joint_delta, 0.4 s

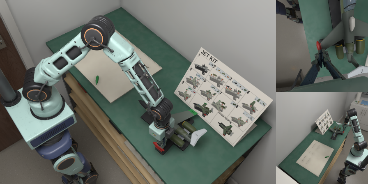R joints 31 42 -28 104 32 37 4, 349 -405 104, 6 -6 -100, 99 16 5, 1. Torso joints 455. Base. Camera -74 -754 1203, 38 47 -80, 78 -62 0

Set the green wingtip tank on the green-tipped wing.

R456429507577465483466527 B500500500
